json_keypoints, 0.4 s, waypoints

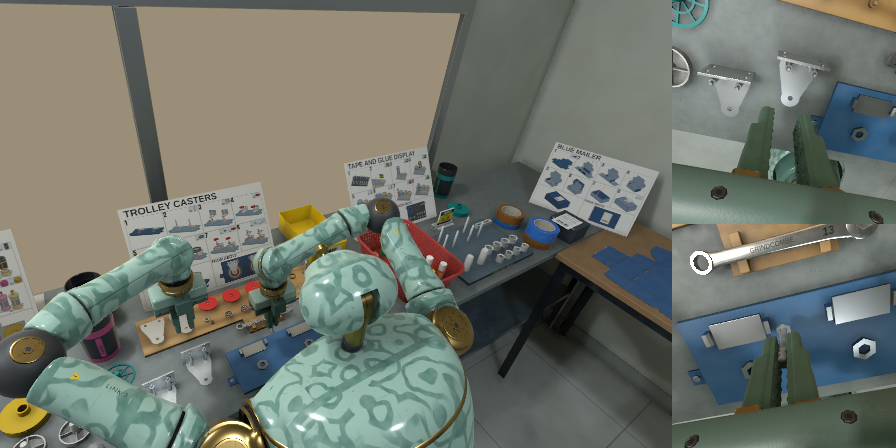R 454 -8 88, 1 0 -100, -2 -100 0, 7. L 476 204 175, -1 0 -100, -1 -100 0, 18. Base. Camera -184 315 926, 64 -50 -58, -55 -83 10
{"right": {"points": [452.3, -8.1, 207.9, 454.3, 5.0, 87.9, 453.7, -21.7, 87.9]}, "left": {"points": [477.4, 204.3, 295.1, 475.7, 185.2, 175.1, 476.0, 223.5, 175.1]}, "base": [0.0, 0.0, 0.000]}

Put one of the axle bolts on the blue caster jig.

{"right": {"points": [394.0, 42.2, 200.2, 395.4, 52.5, 80.3, 395.0, 32.5, 80.2]}, "left": {"points": [477.3, 204.2, 295.1, 475.8, 185.2, 175.1, 476.1, 223.5, 175.1]}, "base": [0.0, -0.2, 0.000]}
